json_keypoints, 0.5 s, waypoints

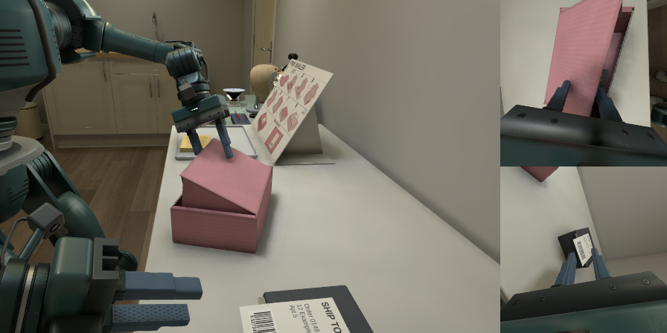R 568 -394 921, 81 50 -32, 36 1 93, 29. L 497 15 916, 40 -27 -88, -91 0 -41, 50. Base. Camera 667 -641 1179, -13 91 -39, 99 16 3
{"right": {"points": [470.9, -453.2, 959.9, 558.8, -393.9, 898.6, 576.5, -393.3, 944.3]}, "left": {"points": [449.7, 48.1, 1021.1, 465.2, 15.3, 901.5, 529.3, 15.4, 930.4]}, "base": [0.0, 0.0, 0.000]}

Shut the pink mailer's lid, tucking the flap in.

{"right": {"points": [500.0, -469.1, 952.1, 585.1, -411.2, 885.7, 602.5, -405.3, 931.2]}, "left": {"points": [483.0, 47.0, 1005.9, 443.7, 14.7, 889.1, 529.2, 15.3, 891.5]}}
